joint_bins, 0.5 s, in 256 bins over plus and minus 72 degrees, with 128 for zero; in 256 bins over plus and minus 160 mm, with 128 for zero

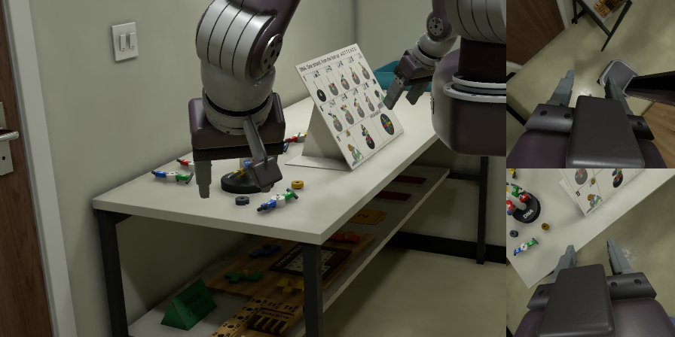R joints 69 27 45 100 -37 -29 9, 275 -557 1006, 46 -38 -80, -63 -78 0, 60. L joints 49 -2 69 76 -139 -60 39, 346 330 1098, 27 -54 -80, -89 -45 0, 60. Torso joints 864. Base. Camera 60 1060 1350, 32 -90 -29, -95 -32 -6

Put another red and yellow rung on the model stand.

128 128 128 128 128 128 128 162 128 128 128 128 128 128 128 162 128 114 26 125
